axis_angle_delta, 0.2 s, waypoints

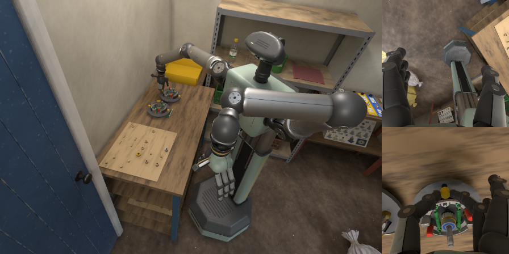R 157 -848 70, -4 -4 -100, -74 -67 5, 12, tips 0 -16 144, 23 79 145, 0 14 146, -23 78 145. L 494 265 508, 0 0 -100, 0 -100 0, 126, tips 0 76 145, 23 -74 147, 0 -74 147, -23 -74 147. Base. Camera 809 546 1135, -42 -58 -70, -85 52 8

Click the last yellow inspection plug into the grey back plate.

right position: 0.0 0.0 -0.3; rotation: 0.72 0.60 -0.34 0.1; gripper: 0.0; thumb: 0.0 1.0 -0.4; index: 0.0 0.0 0.0; middle: 0.0 -1.7 -0.7; ring: 0.0 0.0 0.0
left position: 0.0 0.0 0.0
base: 0.0 0.0 0.0
